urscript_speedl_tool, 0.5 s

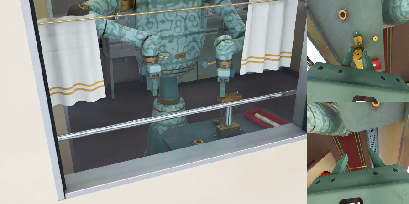R -28 535 1360, 0 100 0, 34 0 -94, 64. L 275 570 1376, -1 100 1, 16 -1 99, 27. Base. Camera 778, -2 40 92, 100 4 0

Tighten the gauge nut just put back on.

speedl(in_tool([0.000, 0.000, 0.000, 0.00, 0.00, 0.00]), a=5) # right
rq_move(107) # right
speedl(in_tool([-0.001, -0.001, 0.000, 0.00, 0.01, 0.67]), a=5) # left
rq_move(255) # left
set_base([0.000, 0.000, 0.000])
